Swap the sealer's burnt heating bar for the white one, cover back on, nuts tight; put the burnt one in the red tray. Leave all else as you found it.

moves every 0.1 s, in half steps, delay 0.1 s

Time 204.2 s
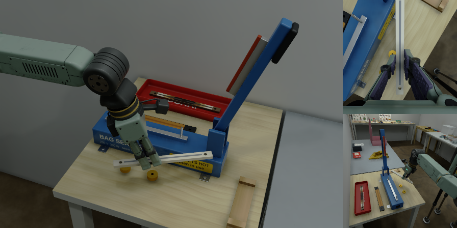C539 R494661403532595502508500400017e384612418

R460482582500532503500
R471484587500532500500
R481486589501532498500
R491488586502530501500
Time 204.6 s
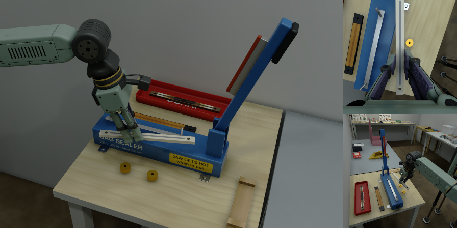C539 R486657421531595494485499401017e378616416

R498490577502526501500e525510510
R502492560503522500500e525512510
R502496543503514500500e515504506
R504504522e508502503
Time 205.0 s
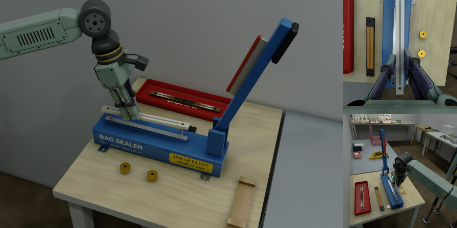C539 R485655436529595489467499405017e383618418

R501510508500502500500
R502510501
R500506500
hold
